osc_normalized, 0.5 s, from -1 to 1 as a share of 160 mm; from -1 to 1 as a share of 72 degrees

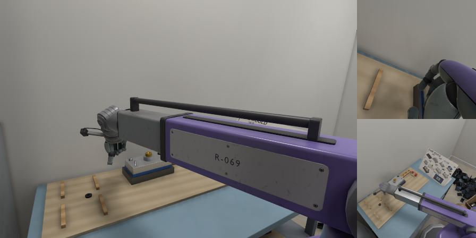R 705 354 124, 0 2 -100, 100 -8 0, 16, tips 17 23 104, 17 72 106, 7 36 86, -9 31 78, -18 32 70. Base. Camera -63 308 473, 94 -27 -23, -27 -96 4

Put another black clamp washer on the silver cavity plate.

[-0.278, 0.469, -0.233, -0.010, -0.001, 0.006, 0.67, 0.000, 0.000, 0.000, 0.000, 0.000, 0.000, 0.000, 0.000, 0.000, 0.000, 0.000, 0.000, 0.000, 0.000, 0.000, 0.000, 0.000, 0.000]
